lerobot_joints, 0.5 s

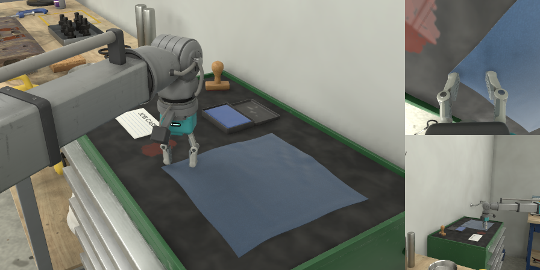R joints 64 153 153 0 -90 -22, 388 -710 22, -1 0 -100, -68 -74 1, 35. Torso joints 678. Camera -209 -405 448, 75 -44 -49, -51 -86 -1
{"j1.pos": 64.4, "j2.pos": 153.2, "j3.pos": 153.2, "j4.pos": -0.3, "j5.pos": -90.0, "j6.pos": -21.8, "grip.pos": 50, "t1.pos": 677.5}

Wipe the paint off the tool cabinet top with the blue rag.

{"j1.pos": 63.9, "j2.pos": 156.3, "j3.pos": 156.3, "j4.pos": -0.3, "j5.pos": -90.0, "j6.pos": -21.1, "grip.pos": 50, "t1.pos": 676.9}
